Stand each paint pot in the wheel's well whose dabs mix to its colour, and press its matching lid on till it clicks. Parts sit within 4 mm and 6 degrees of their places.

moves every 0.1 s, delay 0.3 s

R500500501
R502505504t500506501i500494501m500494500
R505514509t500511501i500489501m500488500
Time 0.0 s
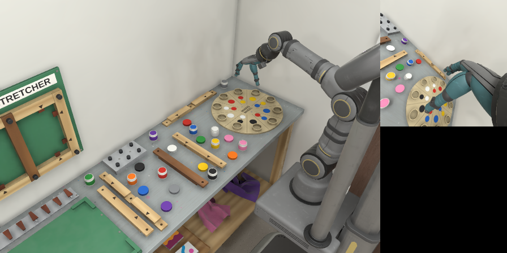C541 R552683531500600500427500569081t513490603i518589604m503590605e617654453

R508515514501501499500t500511501i500488501m500488500
R509508516502501498500t500512500i500489500m500488500
R500509504502501498500t500506501i500497500m500498500
R485519484502501498500t501525498i500485499m500492499
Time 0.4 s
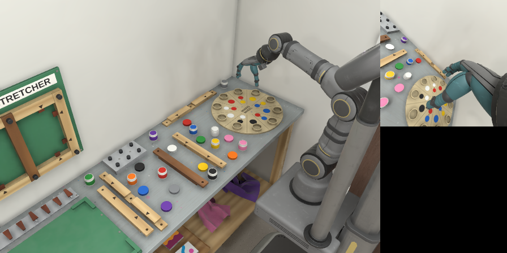C541 R553687534500600500427500569068t513499605i518579606m503580605e617654454

R470530469502501498500t500503500i500497500m500496500
R460534465502501497500t501514498i500491499m500494499
R455535467t500492500i500504500m500499500
R452534468502500498500
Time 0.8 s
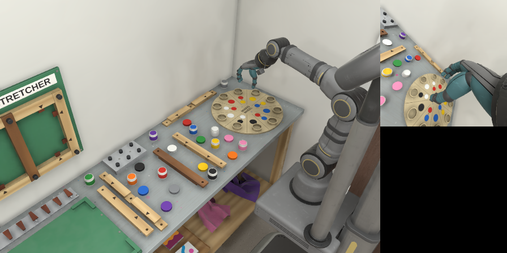C541 R549693530503600503428500570041t513516605i518567605m503572605e617655452

R454535467502500498500
R457535464502501498500
R463536460502501498500
R469536456
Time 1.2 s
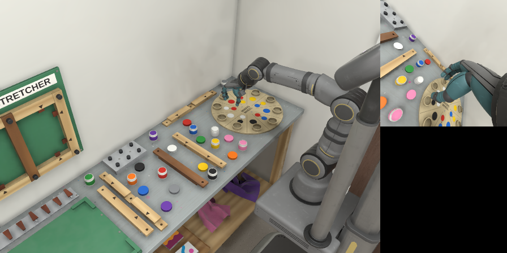C541 R533705518506600506429500570048t513510605i518570605m503570605e614654452

R476536452502501499500
R483536448502501499500
R488535446502501498500
R493534445
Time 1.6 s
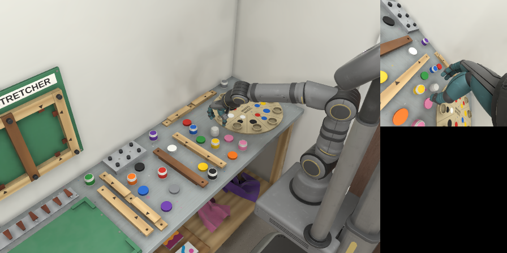C541 R522719502509599508430500571050t513508605i518571605m503570605e610654454

R494535446501501498500
R494537447501501498500
R495537460501501498500
R497534478
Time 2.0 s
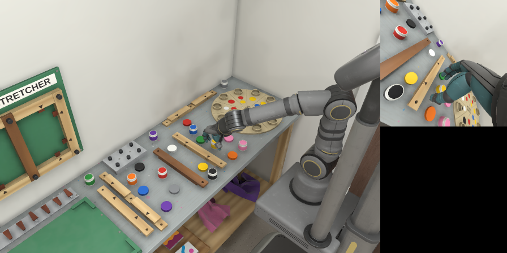C541 R519731482511599511430500572050t513508605i518571605m503570605e606654455

R499525493
hold
R500504501
hold
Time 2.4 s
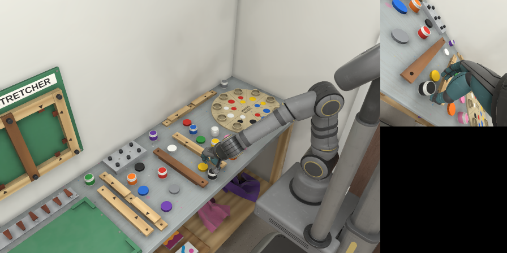C541 R518744471513598512431500572050t513508605i518571605m503570605e598655460

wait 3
R500499502
R500499503
hold
hold
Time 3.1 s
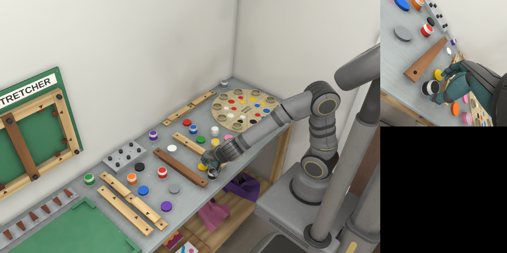C541 R518745471513598512431500572050t513508605i518571605m503570605e597655461

hold
R501506500
R501512500
R501517500
R501517501t500503500i500497500m500498501
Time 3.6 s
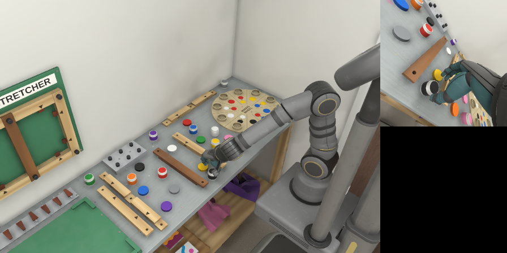C541 R518745472513598512431500572050t513508605i518571605m503570605e597655461

R501512501t500505500i500495500m500495501
R501507501m500495500
R500503501t500505500i500495500m500495500
R500502501t500504500i500495500m500494500
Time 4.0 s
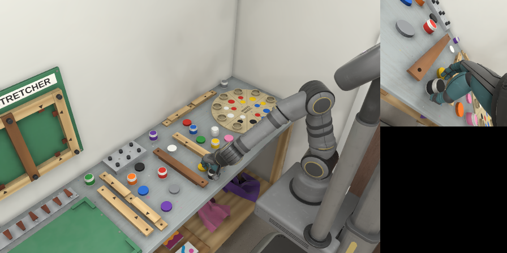C541 R518751471513598512431500572046t513510605i518568605m503569606e593656463

Rt500504500i500495500m500495500
Rt500504500i500495500m500494500
Rt500504500i500495500m500494500
R501498501t500501500i500499500m500499500
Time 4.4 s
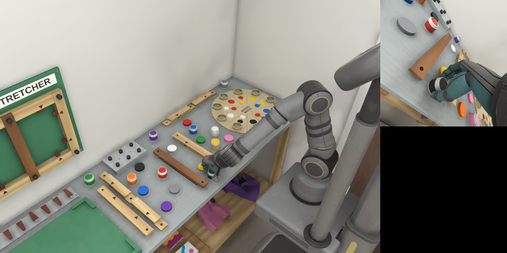C541 R518752471513598512431500572034t513515605i518562605m504562606e593657464

R501488502500502500500t500508499i500496499m500499499
R503476505500505500500t501515497i500493498m500497498
R510466515500510500500t501519495i500489497m500494498
R520462526500514500500m500494498
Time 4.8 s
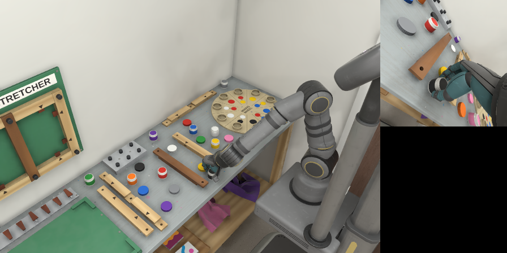C541 R519751472513598512431500573032t513515605i518560606m503560606e593656463

R529468538500517500500t501518495i499487497m500492498
R534477546500518500500
R537488550500518500500
R539494552500518500500i499488497
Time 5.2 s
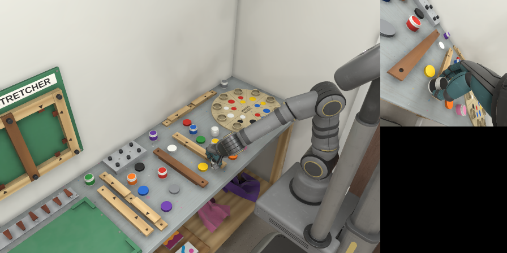C541 R524739479514598510443500582029t513518604i518560605m503560605e604654457

R540498552500518499500
R540499553500518499500
R539499552500518499500
R539500552501518500500
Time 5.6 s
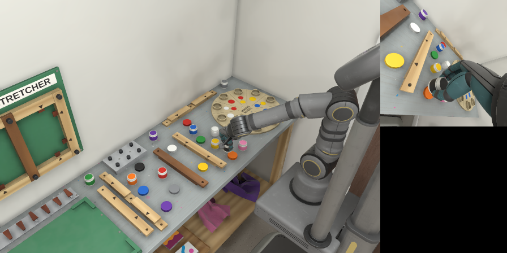C541 R537736498516599506463501593029t513517604i518559605m503559605e610654452

R539500552501518500500
R539500552501518500500
R539500552500518499500
R539502552500518499500
